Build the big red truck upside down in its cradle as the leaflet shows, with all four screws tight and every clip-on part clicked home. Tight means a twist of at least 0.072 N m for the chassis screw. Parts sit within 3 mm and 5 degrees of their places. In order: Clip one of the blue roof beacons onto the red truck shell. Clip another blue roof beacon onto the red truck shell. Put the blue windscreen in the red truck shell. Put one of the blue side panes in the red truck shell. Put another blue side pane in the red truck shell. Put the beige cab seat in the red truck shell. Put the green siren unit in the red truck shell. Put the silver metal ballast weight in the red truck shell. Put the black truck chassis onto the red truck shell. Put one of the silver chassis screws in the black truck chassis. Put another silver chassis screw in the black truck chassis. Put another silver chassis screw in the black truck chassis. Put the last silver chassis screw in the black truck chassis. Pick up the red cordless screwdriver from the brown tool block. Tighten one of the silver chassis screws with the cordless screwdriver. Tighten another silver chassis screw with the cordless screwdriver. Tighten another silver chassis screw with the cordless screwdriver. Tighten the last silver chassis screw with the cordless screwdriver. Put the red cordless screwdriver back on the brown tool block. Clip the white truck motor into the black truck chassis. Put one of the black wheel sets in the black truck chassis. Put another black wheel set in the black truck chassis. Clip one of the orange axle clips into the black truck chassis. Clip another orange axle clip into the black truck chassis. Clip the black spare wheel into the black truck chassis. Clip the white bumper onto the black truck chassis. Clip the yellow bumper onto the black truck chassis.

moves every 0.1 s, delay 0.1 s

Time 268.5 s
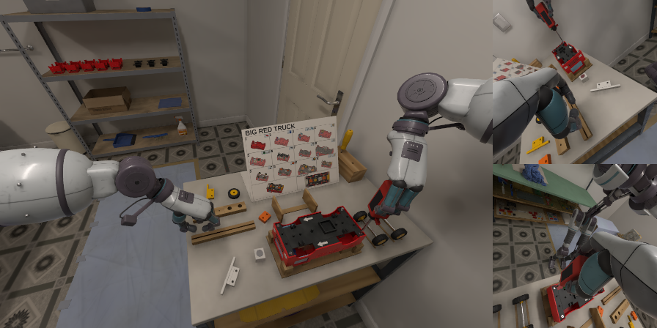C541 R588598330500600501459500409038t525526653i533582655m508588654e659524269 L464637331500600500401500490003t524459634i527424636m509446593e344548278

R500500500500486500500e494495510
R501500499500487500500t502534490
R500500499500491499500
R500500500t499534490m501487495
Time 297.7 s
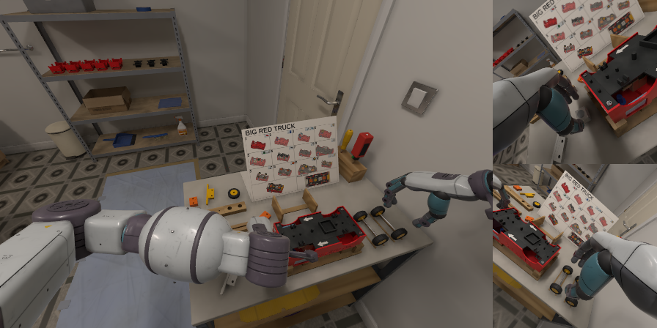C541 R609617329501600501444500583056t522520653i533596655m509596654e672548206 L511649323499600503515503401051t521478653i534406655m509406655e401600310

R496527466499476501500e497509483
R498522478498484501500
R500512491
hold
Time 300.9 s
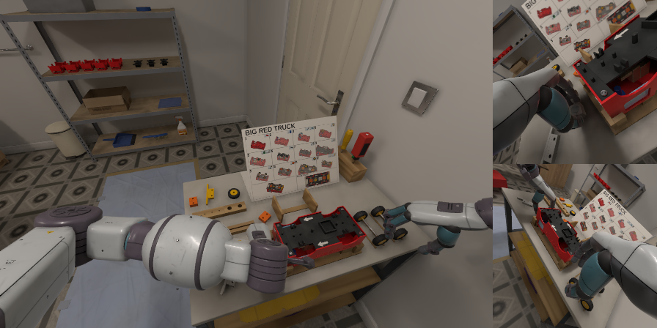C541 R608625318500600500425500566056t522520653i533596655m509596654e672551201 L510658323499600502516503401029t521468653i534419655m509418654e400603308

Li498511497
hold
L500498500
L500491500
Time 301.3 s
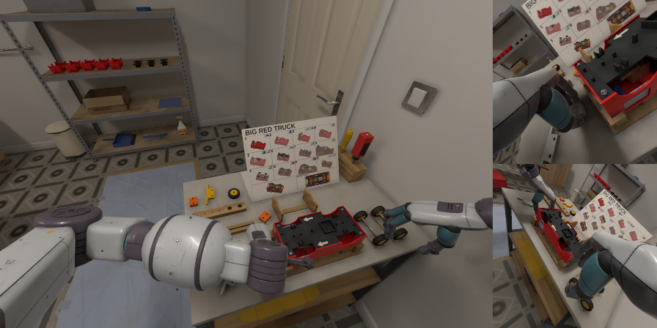C541 R608625318500600500425500566056t522520653i533596655m509596654e672551201 L510657323499600502516503401029t521468653i533419655m509418654e400602308

L500482500
L501471500500501500500e502488508
L503462500500502500500e504483512
L509452502500506500500e507477516
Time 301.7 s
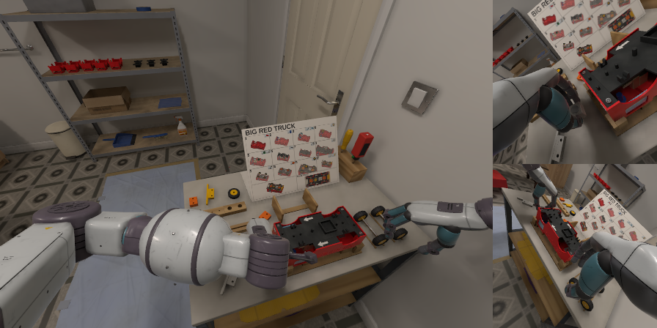C541 R608625318500600500425500566056t522520653i533596655m509596654e672551201 L511646323499600503515503401029t521468653i533419655m509418654e401598311

L517447504500512500500e509472520
L528447507500521500500e510466522
L537453508499529501500e510464521
L542463510499533500500e509466518
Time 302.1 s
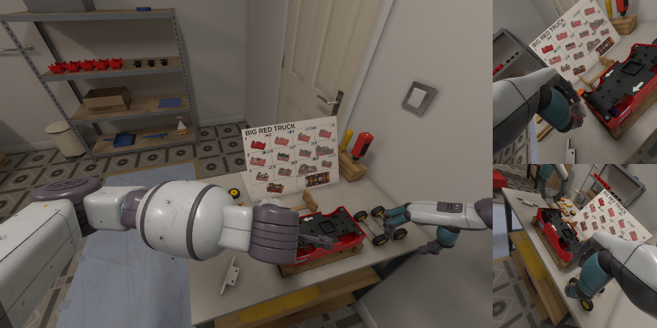C541 R608625318500600500425500566056t522520653i533596655m509596654e672551201 L521626326499600503487503401029t521468653i533419655m509418654e405585320

L544473511500534499500e507471514
L544483511500534499500e507479511
L545487511499535499500e508482509
L545495511499535498500e511486508
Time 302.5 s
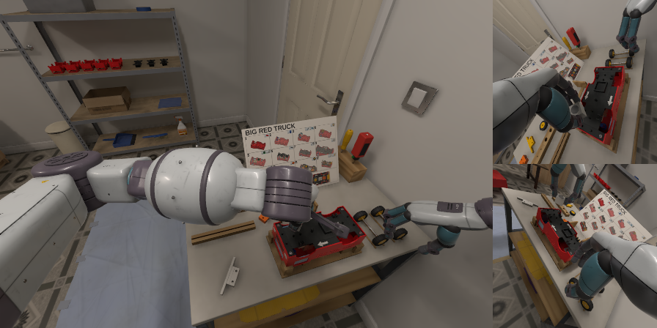C541 R608625318500600500425500566056t522520653i533596655m509596654e672551201 L540617330499600502441501419029t521468653i533419655m508418654e410574326

L545499511499534498500e514488508
L543506511499533498500e518493507
L541509511499531498500e521495506
L532514509499525498500e518500505
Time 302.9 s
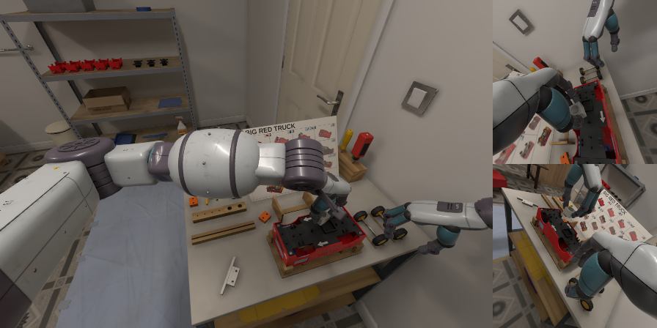C541 R608625318500600500425500566056t522520653i533596655m509596654e672551201 L558618334500600501411501455029t521468653i533419655m508418654e419570329

L523514507500518498500e514503503
L513515504500511498500e509506501
L507512502500505499500
L503511500500502499500
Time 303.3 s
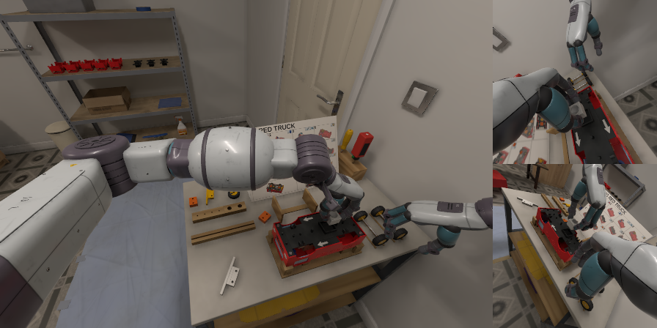C541 R608625318500600500425500566056t522520653i533596655m509596654e672551201 L565623336502600500404502472029t521468653i533419655m508418654e424570330

L501508500
L500506501
L500504500
L500502500
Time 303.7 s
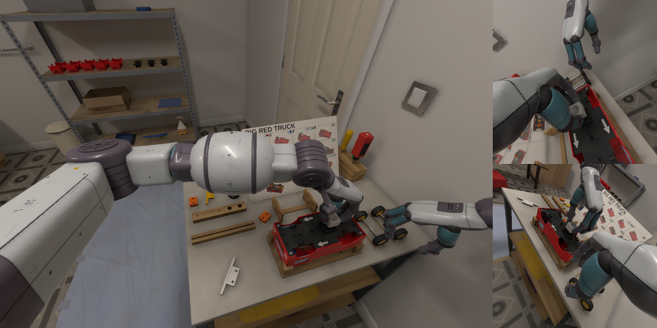C541 R608625318500600500425500566056t522520653i533596655m509596654e672551201 L565626336502600501404502473029t521468653i533419655m508418654e424572330

hold
hold
L498504500499500500500t501480495i499511497
L497508501
L498509501499499499500
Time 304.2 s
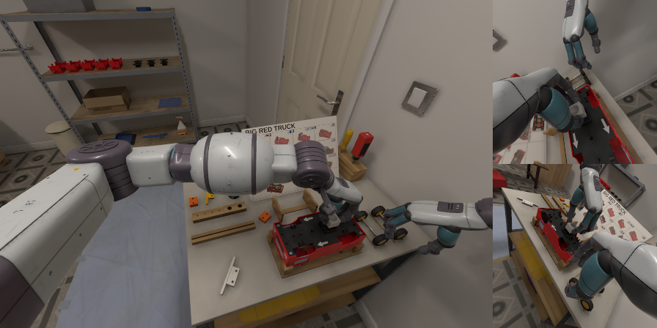C541 R608625318500600500425500566056t522520653i533596655m509596654e672551201 L565627336502600500404502473029t521468653i533419655m509418654e423573329

L499507501
L499504500500500500500
hold
hold
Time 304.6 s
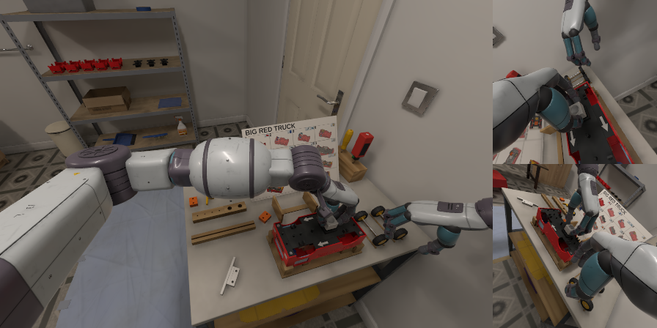C541 R608625318500600500425500566056t522520653i533596655m509596654e672551201 L564630336503600499404503472029t521468653i534419655m509418654e422575329

hold
L500502500
L500504500
L500505500
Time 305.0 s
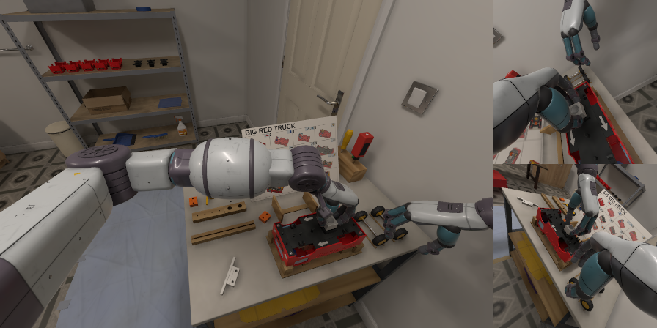C541 R608625318500600500425500566056t522520653i533596655m509596654e672551201 L564630336503600499404503472029t521468653i534419655m509418654e422575329

L500500500
hold
hold
hold
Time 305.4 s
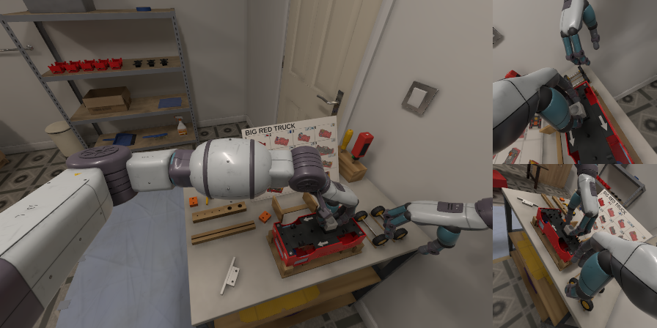C541 R608625318500600500425500566056t522520653i533596655m509596654e672551201 L564630336503600499404502472029t521468653i534419655m509418654e422575329

hold
hold
hold
L500501500
L500503500
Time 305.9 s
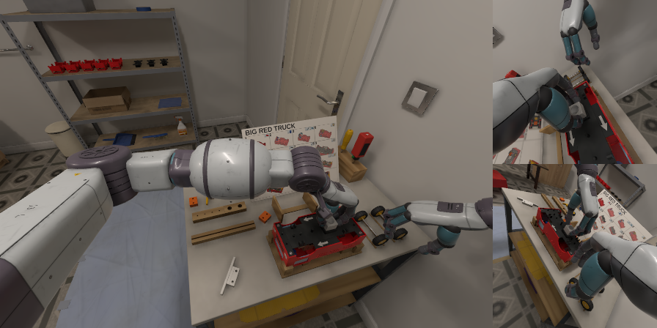C541 R608625318500600500425500566056t522520653i533596655m509596654e672551201 L564630336503600499404503472029t521468653i534419655m509418654e422575329

L500504500
L500505500
hold
L500502500
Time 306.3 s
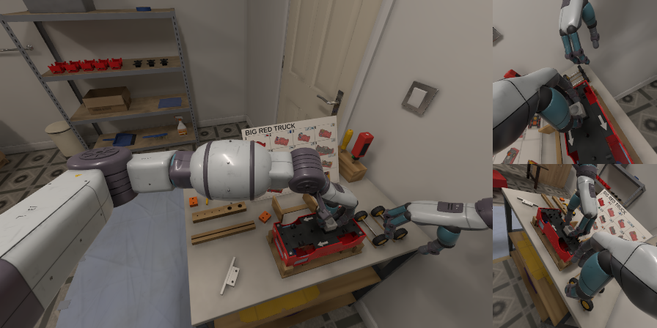C541 R608625318500600500425500566056t522520653i533596655m509596654e672551201 L564632336503600499404502472029t521468653i534419655m509418654e422576328

L500503500
L500505500
hold
hold
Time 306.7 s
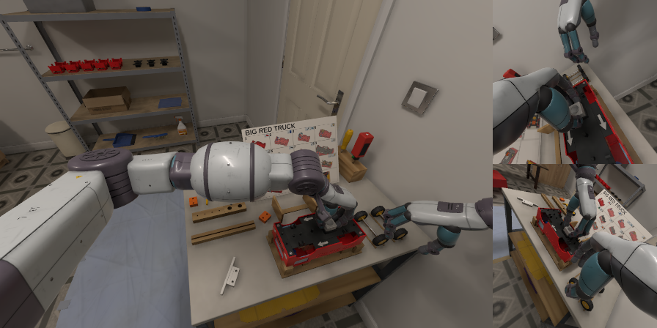C541 R608625318500600500425500566056t522520653i533596655m509596654e672551201 L564633336503600499404503472029t521468653i534419655m509418654e423577328

L500500500
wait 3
Lt502484496i499509498m500507497
Lt501494499i500503499m500503499
Lt500501500i500499500m500499500
hold
Lt500501500i500499500m500499500
Li500499500m500499500
Lt500502500i500497500m500497500
Lt500506500i500493500m500493500
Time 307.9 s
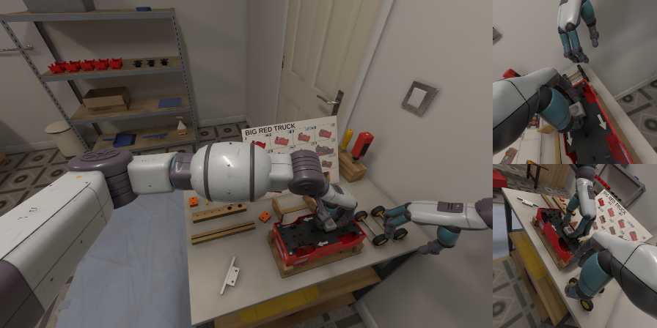C541 R608625318500600500425500566056t522520653i533596655m509596654e672551201 L564633336503600499404503472034t521471653i534417655m509416655e423577328

Lt500505500m500494500
Lt501502500m500497500
hold
hold
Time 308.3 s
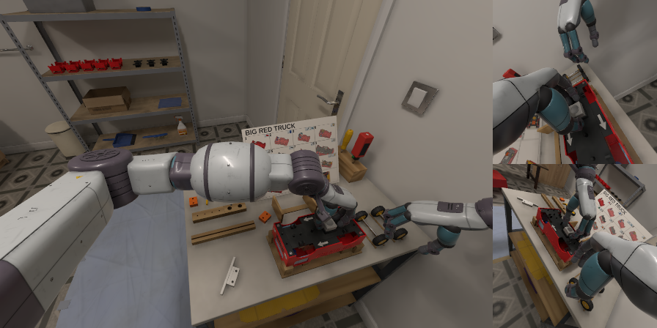C541 R608625318500600500425500566056t522520653i533596655m509596654e672551201 L564633336503600499404503472043t521474653i534410655m509410655e423577328

Lt500499500
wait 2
L500497500
L500494500
L500492501
L500491500
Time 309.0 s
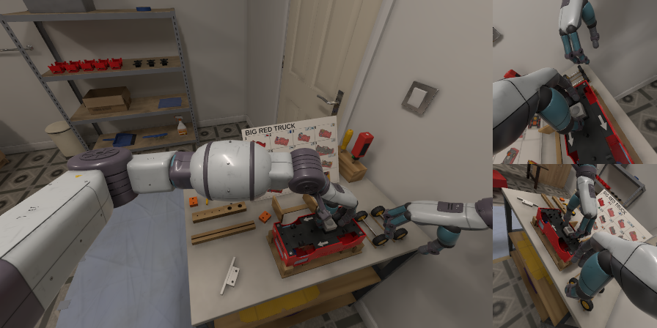C541 R608625318500600500425500566056t522520653i533596655m509596654e672551201 L564631336503600499404503472043t521474653i534410655m509410655e422576328

L500490500
L500491499
L496494498
L493498497
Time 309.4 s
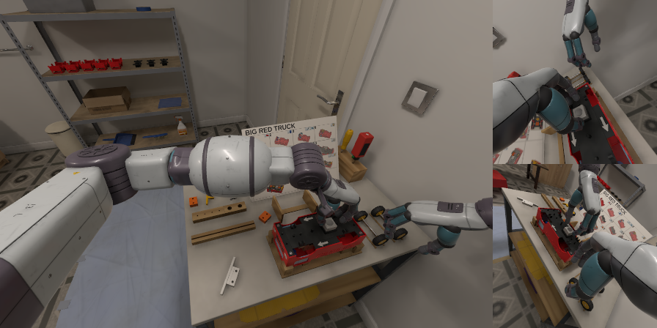C541 R608625318500600500425500566056t522520653i533596655m509596654e672551201 L564627336503600499404503473043t521474653i534410655m509410655e422574329

L494500498
L497500499
hold
hold
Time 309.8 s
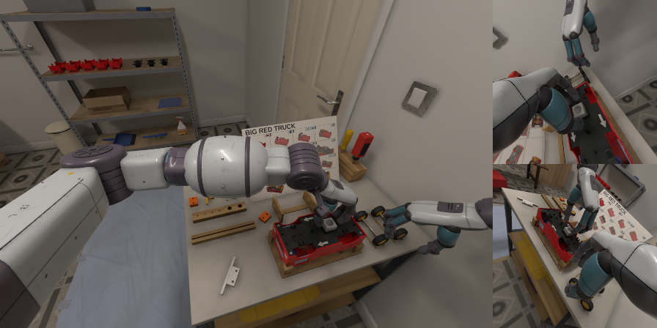C541 R608625318500600500425500566056t522520653i533596655m509596654e672551201 L562627335503600499404503472043t521474653i534410655m509410655e420574328

Lt500499500i500502500m500501500
Lt500495500i500506500m500505500
hold
Lt500495500i500506500m500505500
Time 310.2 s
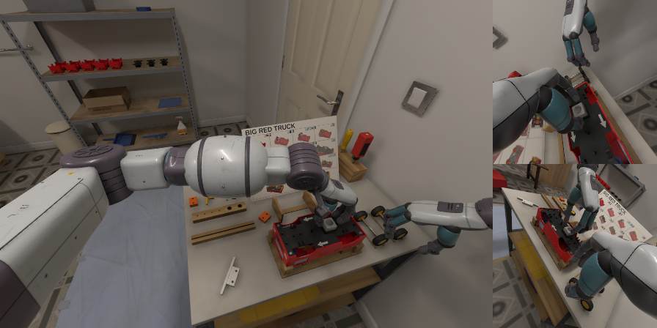C541 R608625318500600500425500566056t522520653i533596655m509596654e672551201 L562627335503600499404503472035t522470653i534415655m509414655e420574328

Lt500496500i500506500m500505500
Lt500496500i500506500m500505500
Lt500496500i500506500m500505500
Lt500496500i500506500m500505500
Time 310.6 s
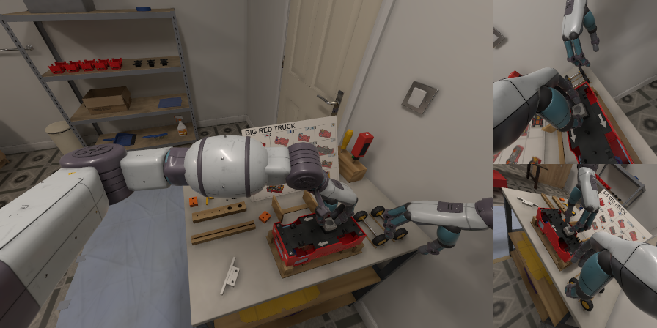C541 R608625318500600500425500566056t522520653i533596655m509596654e672551201 L562627335503600499404503472025t522466653i534422655m509420655e420574328

Lt500496500i500506500m500505500
Lt500495500i500506500m500505500
Lt500495500i500506500m500505500
Lt500495500i500506500m500505500
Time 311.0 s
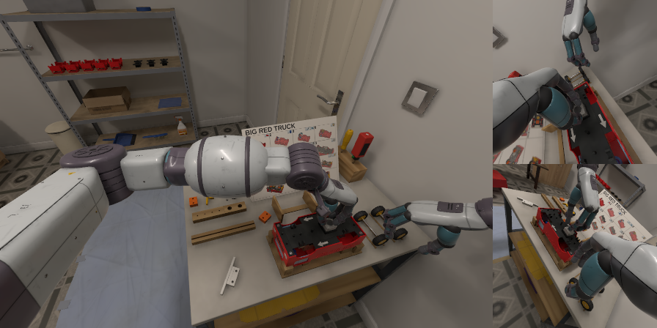C541 R608625318500600500425500566056t522520653i533596655m509596654e672551201 L562627335503600499404503472013t522461653i534429655m509426655e420574328

Lt499495500i500507500m500505500
Lt499495500m500505500
Lt500495500m500505500
L500502500t500495500m500505500
